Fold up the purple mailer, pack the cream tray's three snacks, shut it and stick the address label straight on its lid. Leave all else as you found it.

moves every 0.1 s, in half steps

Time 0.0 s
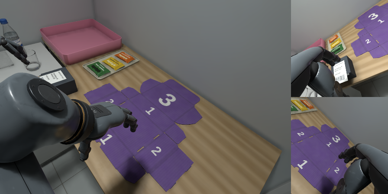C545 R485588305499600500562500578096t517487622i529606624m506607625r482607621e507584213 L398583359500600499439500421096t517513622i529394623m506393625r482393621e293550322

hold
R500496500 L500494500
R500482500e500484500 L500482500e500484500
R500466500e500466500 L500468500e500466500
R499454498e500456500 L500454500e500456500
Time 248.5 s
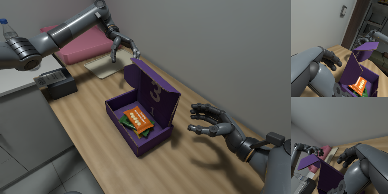C545 R546596327407515532534514593067t517505624i527588625m506589625r484589621e525581220 L487595400501551414400507502068t517495624i527411625m506411625r484411621e403583379

L521502501460494520500
R499500501 L521502499465494518500
R496500504 L520502494467496516500
R487498513 L523502486473496513500
R482498521501500499500 L525500477482496510500
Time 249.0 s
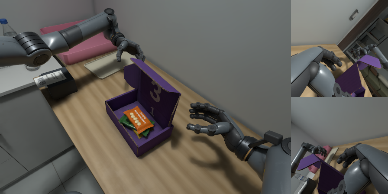C545 R545596328407515532534514593067t517505624i527588625m506589625r484589621e525581221 L493595399500520402400491498068t517495624i527411625m506411625r484411621e413578378

R477498525 L527502468489498506500
R479498524 L527500465
R489500514 L517500477
L506500492
R500500500499502499500
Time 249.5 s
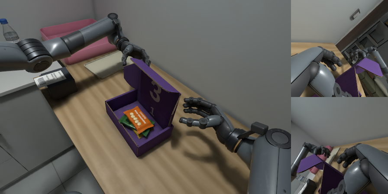C545 R541596333407516532534514593067t517505624i527588625m506589625r484589621e525582222 L499595392500515401401488498068t517495624i527411625m506411625r484411621e413582375

hold
R499500499500500500500
hold
hold
hold
R501500501
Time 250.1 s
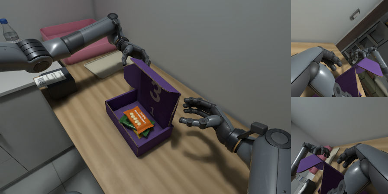C545 R541596333407516533535514593067t517505624i527588625m506589625r484589621e525582222 L499595392500515401401488498068t517495624i527411625m506411625r484411621e413582375

hold
hold
hold
L500500500
Re500492500 L500502500e503488500
R500502500e497484503 Le504476499
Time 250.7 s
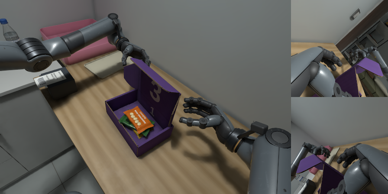C545 R541596333407516533535514593067t517505624i527588625m506589625r484589621e525581222 L499595392500515401401488498068t517495624i527411625m506411625r484411621e413581375

R501502499e496482504 Le508468497
Re494482506 Le510466496
R500500500e494480506 L499500499e511464497
R500498500e497482506 Le511468497
Re497488503 L500498500
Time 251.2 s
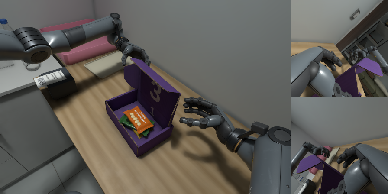C545 R541596333407516532535514593067t517505624i527588625m506589625r484589621e524576224 L498595392500515401401488498068t517495624i527411625m506411625r484411621e416572374

hold
hold
hold
hold
R499498499 L499500499
R494498494 L494500494 B503500500
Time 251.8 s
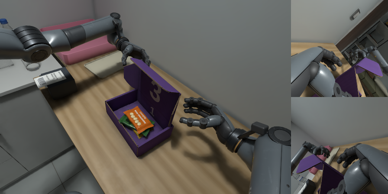C545 R541596333407516532535514593067t517505624i527588625m506589625r484589621e524576224 L499595392500515401401488498068t517495624i527411625m506411625r484411621e416571374

R490500490 L490500490 B506500500
R489500489 L489500489 B509500500
R483500486 L486500486 B511500500
R483500483 L483500483 B513500500
R482502482 L482500482 B513500500
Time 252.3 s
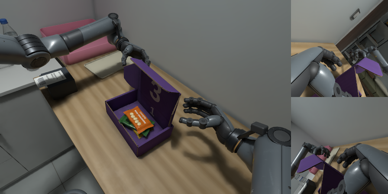C545 R541596333407516533535514593067t517505624i527588625m506589625r484589621e526576222 L498595392500516401401488498068t517495624i527411625m506411625r484411621e411579376

R483500483 L483498483 B512500500
R486500486 L486500486 B510500500
R490498490 L490500490 B508500500
R494498494 L494498494
L497498497
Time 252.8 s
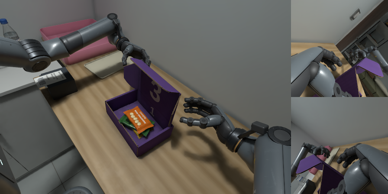C545 R541596333407516533535514593067t517505624i527588625m506589625r484589621e528576221 L499595392500516401401488498068t517495624i527411625m506411625r484411621e410584378

hold
hold
hold
hold
R486500517t500502500i500498500m500498500r500498500 L510500484t500498500i500503500m500502500r500503500
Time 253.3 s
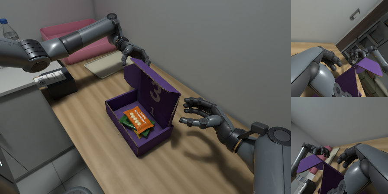C545 R541596333407516533535514593067t517505624i527588625m506589625r484589621e528576221 L498595392500515401401488498068t517495624i527411625m506411625r484411621e409584378

R472500531501500499500t500505500i500497500r501494500 L517498469501500499500t500497500m500501500r501506500
R467498530t500502500m500498500r500499500 L516500465t500498500m500502500r500502500
R470498524503500497500t500504500i499495500m500495500r500495500 L513500467501498499500t500495500i499505500m500505500r500505500
R473500518t500504500i499495500m500495500r500495500 L509500469500500497500i499505500r500505500
R476500513503500494500i500495500m500495500 L503498472503500494500t500495500i500505500m500505500
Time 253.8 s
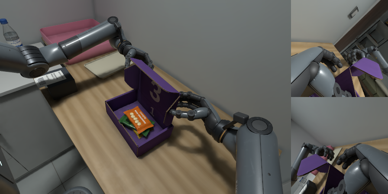C545 R534596340407517532534512593058t517509624i527583625m506583625r484582621e527578223 L502595384501516401401489498058t516491624i527418625m506416625r484418621e408588375

R476500501507500487500t500504500i500495500m500495500r500496500 L493500476509500489500t500495500i500505500m500505500r500504500
R475502491513500482500t500504500i500498500m500499500r500495500 L483502480513500482500t501500500i500501500m500501500r500503500
R475506486517500477500t500506500i500498500m500500499 L479506482517500477500t500497500i500501500r500504500
R475508483520500475500t500507500i500497500m500498500r500496500 L476508482518500473500t500495500i500502500m500500499
R477510483520500475500i500496500m500497500r500497500e482506470 L477510483518498473500i500502500
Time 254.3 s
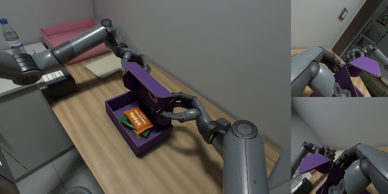C545 R527597338411529535535494594049t517514624i526579625m506580624r485576621e524580218 L498596378505529404400508497051t517488624i526421625m506419625r485424621e401594370

R477512483517500475500t500505500i500495500m500497500r500497500 L477512483517500475500t500493500i500504500m500503500r500503500
R479516484518500473500t500505499i499494499m500497499r500496500 L479514484517500475500i500505499m500503500
R479518484520500475500 L480516486518500473500m500503500r500503500
R477520486518500476500t500505499i500494499m500497500r500497500 L480518486520500475500t500495499i500506500m500503500r500503500
R479520487517500475500 L480520486518500476500t500495499m500503500
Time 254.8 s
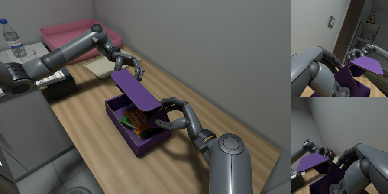C545 R522602334420544542531469590041t517518623i526576624m506576624r485572621e518583211 L493600374514543411405532500043t517483624i526424624m506423624r485428621e394600364

R482522487518500473500 L483520486517500475500r500502500
R484522487518500476500t500503500i500497500 L484520487517500475500t500498500r500502500
R484522490517500477500t500501500m500499500r500498499 L484522487518500476500t500499500i500502500r500502500
R487524490517500477500i500498500 L486524489517500477500t499500500i500501500
R489522491516500479500t499500500i500499500r500499500e477514491 L489522491516500479500
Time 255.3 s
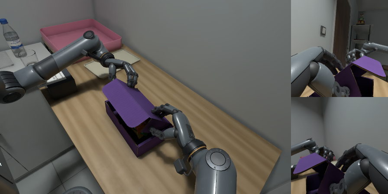C545 R517608331432553550521448583039t517519623i526573624m506574624r485570621e509589208 L488606371526553419415553507040t517482623i526426625m506425624r485430621e389604358

R490522493516500479500 L490522493516500479500
R490522493514500477500 L492522494514500480500r500499500
R492520494513500482500t500499500m500501500 L492520494513502482500t501500500r500499500
R494512497507500490500i500500501 L496512496509502489500
hold
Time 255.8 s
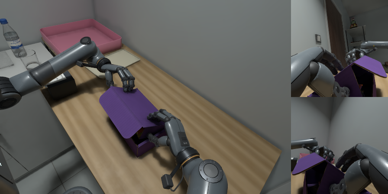C545 R515613330442558557511436576040t517517623i526573625m506574624r485570621e503592206 L486611370536557426426565514041t517483623i526426625m506425624r485429621e387606353

Li500500499
Ri500500499
R500500500499498499500 L496496501
R501496496490494499500i500500501 L475472511501500499500
R501492493482490496500i500500501r500501500 L455448517503498494500t499500500i500500501
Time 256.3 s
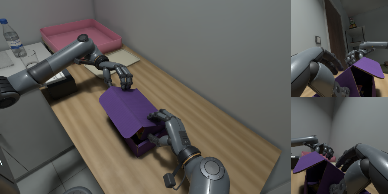C545 R516612329441561552508440580042t517517623i526575625m506575624r485571621e505591206 L483607372536557427426566515041t517483623i526426624m506425624r485429621e385606354

R501494493483490494500t500498500i500501500m500502500r500501500 L449454491510498484500t500501500i500499501m500499500r500498500
R499494496489494497500t500498500m500502500r500502500 L451474459518498473500i500497500m500497500r500495500
Rt500497500i500502500m500503500r500503500 L455486438523496466500t500502500i500496500m500496500r499493500
R500498497t500495500i500505500m500505500r499506500 L458490429524496465500
Rt500497500i501506499m500504500r499509500 L465494428524498465500
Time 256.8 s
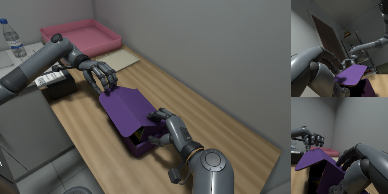C545 R516611328440566545503445584051t517513623i527580625m506580624r485576621e510586206 L471601359555558440445579527046t517485623i526422625m506421624r485422621e372610339

Rr499507500 L473498431520500469500
Rr500503500 L492506429513500479500
L513512428507500487500
L528514427
Ri500499500 L537516427501500499500e489498480
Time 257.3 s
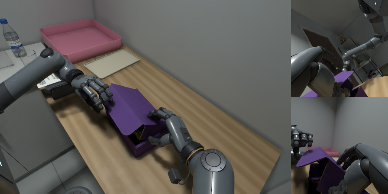C545 R516611328440566545503445584054t516512623i527583624m506581624r484581621e510586206 L473603339564555445457584534047t517485623i526422625m506421624r485422621e367610322

L540518427e484496496
Ri500498501 L538518428e493498490
L538518428e504500479
Ri500498500 L535516431e510502476
Ri500498500 L521510456
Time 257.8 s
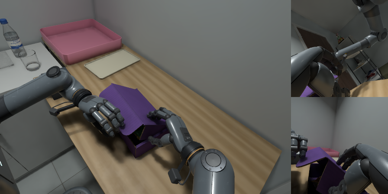C545 R516611328440566545503445584054t516512623i527583625m506581624r484581621e510586206 L483608320563555445457584534047t517485623i526422625m506421624r485422621e366610318

Ri500497500
hold
L500500503
Ri500497500
hold
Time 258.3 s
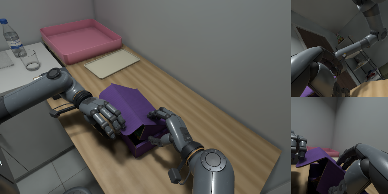C545 R516611328440566546503445584053t516512623i527582625m506581624r484581621e510586206 L483608319564555446457584534047t517485623i526422625m506421624r485422621e366610317

Ri500497500
hold
hold
Ri500496499
hold
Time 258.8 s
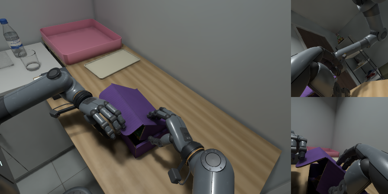C545 R516611328440566546503445584053t516512623i527581624m506581624r484581621e510586206 L483608319564555446457584534047t517485623i526422625m506421624r485422621e366610317

R496502499 L500506500500502500500
R489502491499502499500i500496500 L499518501500504500500
R486504489497504497500 L500526503500506500500
R489502491 L504528504
R496502496 L510528507
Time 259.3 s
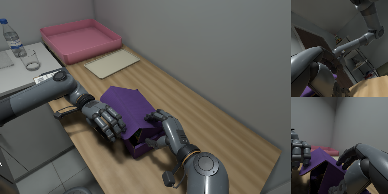C545 R514612326442567546504446584052t516512623i527579624m506581624r484581621e509585203 L484614320562555444459584536047t517485623i526422625m506421624r485421621e368611319

R499502499i500498500 L516526510e507500527
R500502500501500499500i500499500 L518524513e506500540
L521518516
R500502500501500499500i500500501 L524514516
R499502499501498496500 L524510516
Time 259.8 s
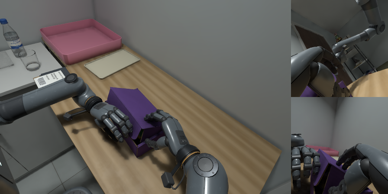C545 R514612326443567547504445584053t516512623i527580625m506582624r484581621e508586203 L489619324562555443459584536047t517485623i526422625m506421624r485421621e371612325

L520508514r500501500
R497502500i500499500 L511504509
R497502500500500500500
hold
hold
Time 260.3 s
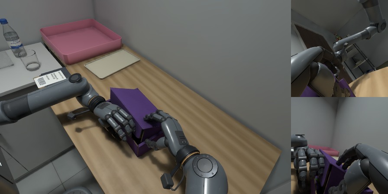C545 R513612326443568547503445583053t516512623i527581625m506582624r484581621e508586203 L491620325562555444459584536047t517485623i526422625m506421624r485422621e374612327

R497510497504494487500t500497500i500502499m500502500r500503500 L501508499499496501500
R493520493509488475500 L500514494499492501500
R490524490509488469500t500497500i500503499m500503500r500504500 L497510492500492500500
R489526489507492470500i500501500m500501501 L493502490
R487526490504496476500 L482488484r500497500
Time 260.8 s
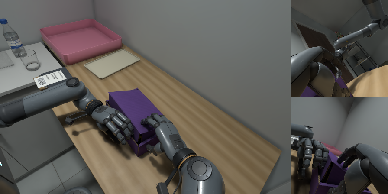C545 R512617324457576548484441579063t516509623i527588624m506588625r484585621e506587202 L490622323564555446457584534047t517485623i526422625m506421624r485424621e371612324

R490524493503496477500e497492489 L472476480r500496500
R494520494504498479500i500497500m500497500 L472474480
R494522494506498483500 L477478483r500499500
R496524496506498486500i500497501
R497524497507500487500m500496500 L497498497r500501500
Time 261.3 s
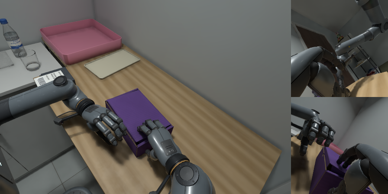C545 R511623322469580552473440576061t516509623i527586625m506587625r484585621e503587199 L484617319564555447457584534047t517485623i526422625m506421624r485421621e365610320

R496524499509500489500i500497500 L500500500
R497524497507500487500m500496499
R497514497i500499500m500496499
R499506499500500497500i500501500
hold
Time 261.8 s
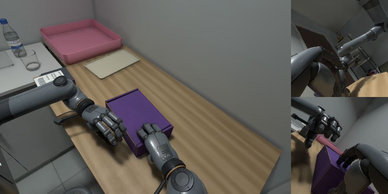C545 R511627322475579556469439573061t516509623i527585625m506587624r484585621e499589199 L484617319564555446457584534047t517485623i526422625m506421624r485422621e365610320

Rm500494500
hold
hold
Rm500493499
hold
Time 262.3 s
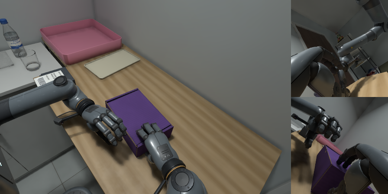C545 R511627322475579556469438572061t516509623i527585625m506587625r484585621e499589199 L484617319564555446457584534047t517485623i526422625m506421624r485422621e365610320

hold
Ri500501500m500492500
hold
hold
Rm500492499
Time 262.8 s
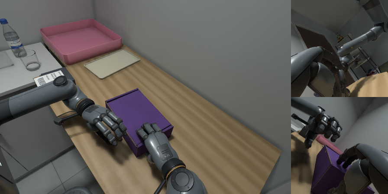C545 R511626322475579556469438572061t516509623i527586625m506587625r484585621e499589199 L484617319564555446457584534047t517485623i526422625m506421624r485422621e365610320

Rm500491499
Ri500499500
hold
Rm500491499
hold
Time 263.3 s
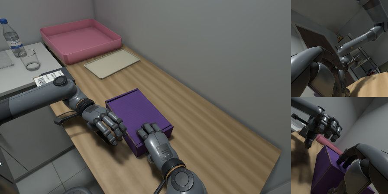C545 R511626322475579556469438572061t516509623i527585625m506586624r484585621e499589199 L484617319564555446457584534047t517485623i526422625m506421624r485422621e365610320

R500502497m500490499
R504480493
R509452489
R510432487m500500501
R509432486m500506501
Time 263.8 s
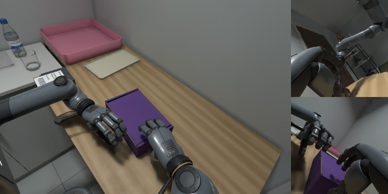C545 R513616320475579555469439573057t516509623i527585625m506579624r484585621e501585196 L484617319564555446457584534047t517485623i526422625m506421624r485422621e365610320

R504458493m500507500e509480489
R501484499m500505500e506490497
Re503498500
hold
hold
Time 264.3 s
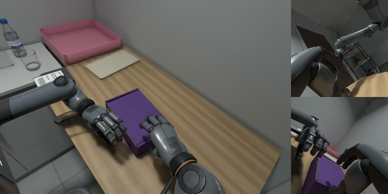C545 R513612319474579555469439573060t516509623i527585625m506585625r484585621e502582194 L484617319564555446457584534047t517485623i526422625m506421624r485422621e365610320

hold
hold
hold
hold
hold
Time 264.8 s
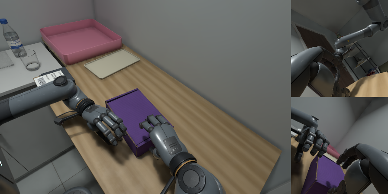C545 R513612319474579555469439573060t516509623i527585625m506585625r484585621e502582194 L484617319564555446457584534047t517485623i526422625m506421624r485422621e365610320

hold
hold
hold
hold
hold
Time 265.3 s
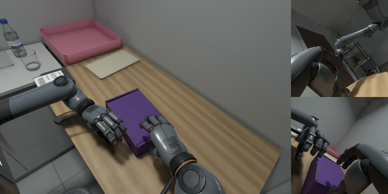C545 R513612319474579555469439573060t516509623i527585625m506585625r484585621e502582194 L484617319564555446457584534047t517485623i526422625m506421624r485422621e365610320

R500502500 L500502500
Re494492503 Le501486499
Re493484504 Le503474497
Re493480504 Le503470497
R500500500e493480507 Le503470497
